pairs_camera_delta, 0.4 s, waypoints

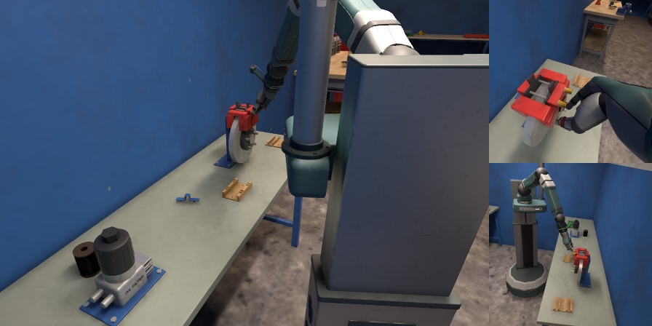R 48 -218 1283, -55 73 41, 44 -16 88, 11, tips 15 28 124, 15 65 125, 7 43 74. Base. Camera 671, -1 -89 -46

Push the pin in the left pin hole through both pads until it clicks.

position x=+25 y=+5 z=-13 rotation rx=+1.8 ry=+0.3 rz=-1.2 grip=+9 thumb thumb_x=+0 thumb_y=-6 thumb_z=+0 index index_x=+1 index_y=+7 index_z=+0 middle middle_x=+0 middle_y=+0 middle_z=+0 | base forward=+0 left=+0 turn_left=+0.3
